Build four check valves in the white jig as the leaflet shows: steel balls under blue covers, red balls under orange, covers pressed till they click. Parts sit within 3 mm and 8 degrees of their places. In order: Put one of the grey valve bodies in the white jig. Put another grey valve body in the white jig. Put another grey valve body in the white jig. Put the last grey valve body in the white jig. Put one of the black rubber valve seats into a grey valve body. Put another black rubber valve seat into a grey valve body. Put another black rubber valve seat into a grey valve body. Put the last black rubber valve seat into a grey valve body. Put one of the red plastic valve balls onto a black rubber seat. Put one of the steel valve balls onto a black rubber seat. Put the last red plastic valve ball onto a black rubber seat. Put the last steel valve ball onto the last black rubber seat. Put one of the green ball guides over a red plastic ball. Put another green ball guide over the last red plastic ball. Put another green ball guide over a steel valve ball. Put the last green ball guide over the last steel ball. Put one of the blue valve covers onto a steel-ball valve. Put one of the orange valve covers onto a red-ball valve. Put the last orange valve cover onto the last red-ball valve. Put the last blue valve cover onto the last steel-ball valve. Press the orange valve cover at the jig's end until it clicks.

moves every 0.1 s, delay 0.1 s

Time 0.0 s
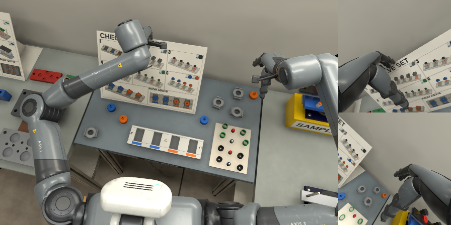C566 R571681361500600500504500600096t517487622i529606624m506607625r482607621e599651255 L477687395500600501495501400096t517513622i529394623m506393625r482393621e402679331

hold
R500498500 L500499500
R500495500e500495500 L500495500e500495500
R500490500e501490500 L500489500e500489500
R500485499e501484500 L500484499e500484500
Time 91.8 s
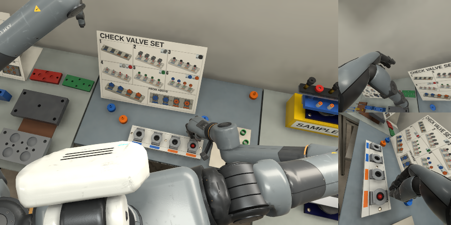C566 R521742334500600501434499575000t517540624i524552625m506550624r487541562e603643281 L437631389500600501521501402096t517513622i529394623m506393625r482393621e381623308

R533504499500517500500t500487500i501514501m500516501r500499505
R535504499500517500500t500488501i501512500
R535504500501517500500t500493500
R534504500500518500500
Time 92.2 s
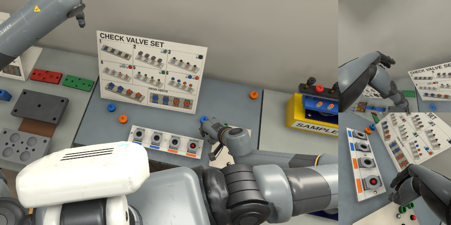C566 R536744334499600500454499589019t517529624i525564626m506565625r487540566e604639273 L437631388500600501521501402096t517513622i529394623m506393625r482393621e381623308

R535504500500518499500
R535504500500517499500
R533505499500517500500
R527507499500514500500e500502486
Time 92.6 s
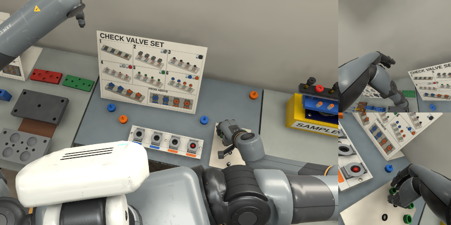C566 R551745334500600500479500598023t517527623i525567625m506567625r487540567e605637265 L437631389500600501521501402096t517513622i529394623m506393625r482393621e381623308

R520507500501510499500e499505493
R509504500501506499500e500503495
R502501500500502500500
R500500500
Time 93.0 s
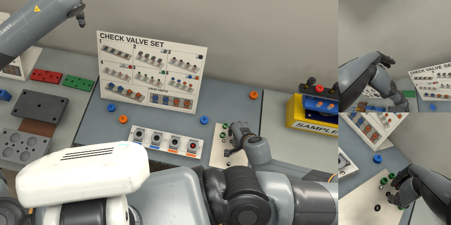C566 R560748334500600501495499600024t517527623i525567625m506567625r487540567e605639260 L437631389500600501521501402096t517513622i529394623m506393625r482393621e381623308

hold
R500500500500499500500
R499498500500492500500
R499497501500485500500
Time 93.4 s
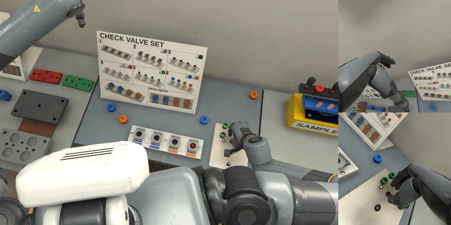C566 R560748334499600501493499600024t517527623i525567625m506567625r487540567e605638260 L437631389500600501521501402096t517513622i529394623m506393625r482393621e381623308

R499497500500482500500
R499496500500482500500
R499497500500481500500
R498497500500481500500
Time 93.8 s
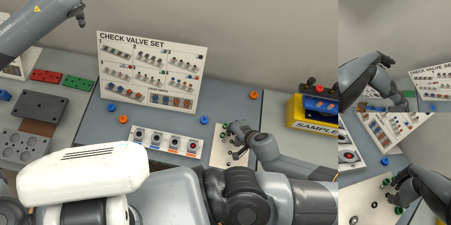C566 R560746334500600500467500594024t517527623i525567625m506567625r487540567e605636260 L437631389500600501521501402096t517513622i529394623m506393625r482393621e381623308

R497498500500482501500
R497498500500482501500
R497499500500482500500
R497499501500482500500
